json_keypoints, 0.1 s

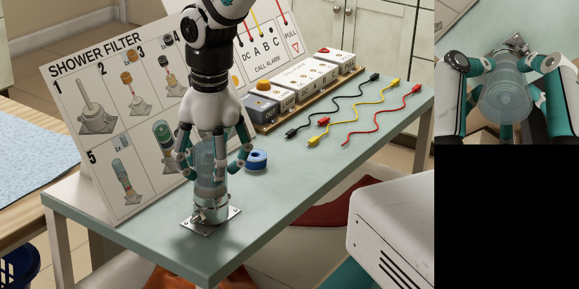R 632 175 108, 0 0 -100, -87 -49 0, 55, tips 0 -36 146, 34 -11 146, 21 28 146, -21 29 147, -35 -11 146. Camera -340 563 730, 81 -33 -49, -38 -92 -1
{"arm": {"points": [632.3, 175.0, 228.3, 664.9, 193.1, 108.3, 599.4, 156.7, 108.4], "thumb": [0.0, -36.2, 146.3], "index": [33.5, -10.8, 145.9], "middle": [20.7, 27.8, 146.4], "ring": [-21.2, 28.6, 146.9], "little": [-34.7, -11.5, 146.5]}}

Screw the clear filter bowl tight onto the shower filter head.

{"arm": {"points": [632.2, 175.3, 229.0, 664.7, 194.4, 108.9, 599.3, 155.8, 109.1], "thumb": [0.0, -36.2, 146.2], "index": [33.6, -10.6, 145.7], "middle": [20.6, 28.8, 146.4], "ring": [-21.7, 29.0, 146.9], "little": [-34.5, -11.2, 146.2]}}
